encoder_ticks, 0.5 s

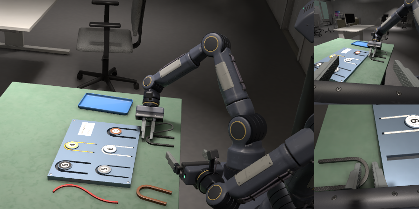R joints 55 29 17 95 21 70 51, 404 -346 16, 15 75 -64, 98 -20 0, 22. L joints 7 4 -5 131 74 73 38, 349 69 217, 21 -98 -7, -97 -20 -10, 110. Torso joints 386. Camera 659 1161 989, -16 -86 -48, -99 14 8
2678,2381,2243,3131,2288,2845,2626,22,2127,2096,1995,3535,2892,2875,2475,110,386

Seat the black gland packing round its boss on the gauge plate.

2687,2365,2249,3142,2298,2843,2610,0,2127,2096,1995,3535,2891,2875,2475,110,386
